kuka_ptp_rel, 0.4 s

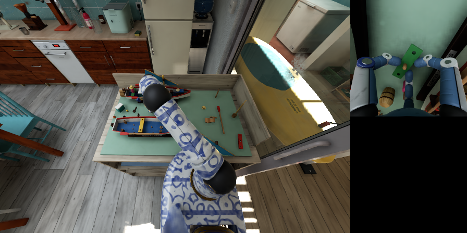R joints -47 57 -28 73 31 59 29, 536 305 894, -5 2 -100, 96 -26 -6, 28, tips 0 -26 132, 18 11 132, -16 11 132. Torso joints 583. Base. Head 0 57. Camera 11 151 1594, 55 0 -84, 0 -100 0

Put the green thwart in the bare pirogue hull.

PTP_REL {A1 -3.00, A2 -7.16, A3 -3.73, A4 -4.15, A5 -2.52, A6 10.72, A7 12.73}
GRIP(13.1)
SET_index({index_x 0.5, index_y -0.9, index_z 0.9})
